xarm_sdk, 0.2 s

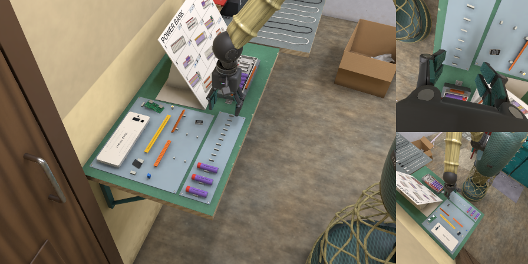R 667 -230 69, 0 -1 -100, 96 -27 0, 76. Camera 650 665 926, 8 -67 -74, -100 -9 -3
arm.set_servo_cartesian([667.2, -230.0, 68.6, 179.8, 0.4, 74.2])
arm.set_gripper_position(576)

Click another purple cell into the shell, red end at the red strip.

arm.set_servo_cartesian([677.6, -181.1, 68.3, 179.8, 0.0, 74.1])
